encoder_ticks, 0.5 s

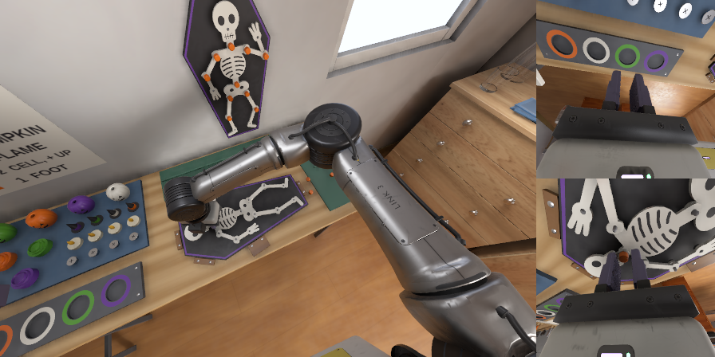R joints 91 2 -104 97 90 -76 114, 420 98 52, 0 -1 -100, -33 -94 1, 20. L joints 118 92 -110 120 94 -98 34, 358 481 179, 0 0 -100, 9 -100 0, 18. Torso joints 227. Camera 222 -21 578, 46 -16 -87, -32 -95 0
3089,2072,859,3151,3071,1183,3345,20,3395,3092,802,3416,3116,932,2439,18,227

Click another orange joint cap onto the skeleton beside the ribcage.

3122,2256,841,3294,3063,1191,3300,44,3397,3092,803,3416,3117,930,2438,18,225
